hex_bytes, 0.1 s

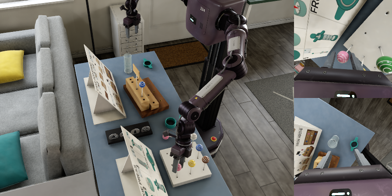R -78 985 1537, 0 100 0, 64 0 77, 70. L 159 1138 669, -11 90 -43, 61 40 68, 46. Base. Camera 1257, 1 71 70, 100 -2 0

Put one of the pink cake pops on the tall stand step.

8008008008008008005DB8008008008008008009ED800800800
